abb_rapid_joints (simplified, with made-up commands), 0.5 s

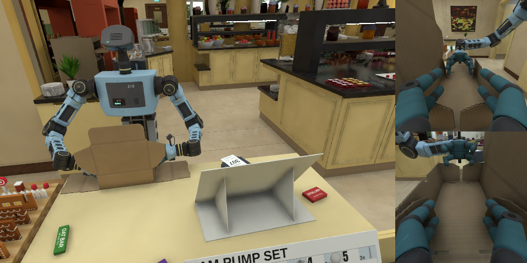R joints 25 39 -43 94 111 -64 9, 418 -37 843, -11 92 -37, 99 12 0, 90, tips 18 -54 133, 19 52 133, -19 51 133, -19 -52 133. L joints -9 27 4 106 112 -80 7, 390 136 903, 12 -99 -7, -99 -12 0, 65, tips 19 41 131, 19 -41 131, -19 -41 131, -19 40 132. Torso joints 662. Base. Camera 1369 351 1491, -90 2 -44, 4 100 -3
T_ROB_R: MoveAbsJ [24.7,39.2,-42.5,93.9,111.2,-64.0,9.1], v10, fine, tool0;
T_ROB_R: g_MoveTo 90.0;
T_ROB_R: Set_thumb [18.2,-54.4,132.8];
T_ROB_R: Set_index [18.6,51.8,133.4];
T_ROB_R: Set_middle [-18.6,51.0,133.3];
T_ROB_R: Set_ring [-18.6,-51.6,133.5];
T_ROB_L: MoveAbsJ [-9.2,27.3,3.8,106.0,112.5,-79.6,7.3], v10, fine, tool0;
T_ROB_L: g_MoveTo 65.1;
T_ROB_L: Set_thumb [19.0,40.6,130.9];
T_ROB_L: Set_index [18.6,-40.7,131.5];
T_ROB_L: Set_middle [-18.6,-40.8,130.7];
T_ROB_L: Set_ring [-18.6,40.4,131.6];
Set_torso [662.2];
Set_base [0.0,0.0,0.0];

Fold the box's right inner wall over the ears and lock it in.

T_ROB_R: MoveAbsJ [26.1,39.0,-42.2,91.4,112.2,-66.7,7.9], v20, fine, tool0;
T_ROB_R: g_MoveTo 0.0;
T_ROB_R: Set_thumb [18.2,-10.3,125.4];
T_ROB_R: Set_index [18.6,1.8,121.5];
T_ROB_R: Set_middle [-18.6,1.4,121.6];
T_ROB_R: Set_ring [-18.6,-1.4,121.4];
T_ROB_L: MoveAbsJ [-9.1,26.6,3.6,104.4,112.6,-79.9,5.9], v20, fine, tool0;
T_ROB_L: g_MoveTo 65.2;
T_ROB_L: Set_thumb [19.0,40.8,130.9];
T_ROB_L: Set_index [18.6,-41.0,131.5];
T_ROB_L: Set_middle [-18.6,-43.5,130.3];
T_ROB_L: Set_ring [-18.6,42.6,131.7];
Set_torso [661.4];
